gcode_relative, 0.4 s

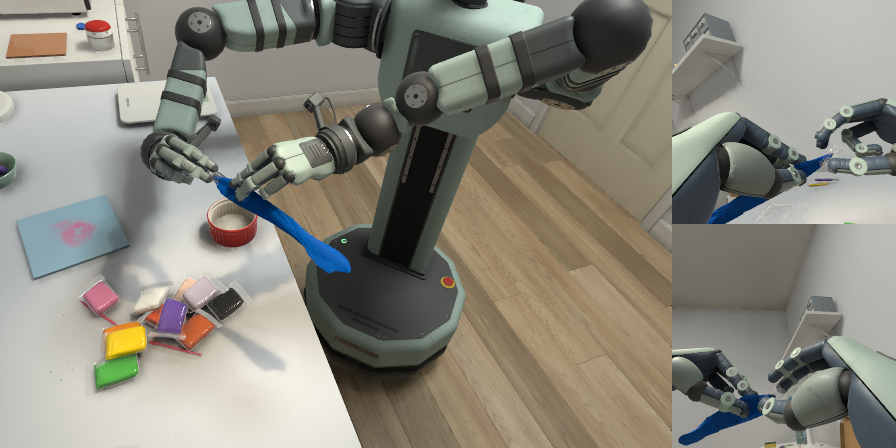R 586 -191 249, 21 98 0, 61 -13 78, 15, tips 13 26 105, 20 53 105, 5 53 105, -8 34 55. L 589 -147 248, 50 -62 -60, -78 -3 -62, 0, tips 12 -31 105, 21 -41 105, 4 -43 105, -8 -36 47. Camera 950 95 623, -68 -21 -70, -40 91 11

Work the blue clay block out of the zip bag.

T1 G91 G1 X-0.7 Y-4.2 Z-1.2 A0.0 B0.0 C0.0 S14.7
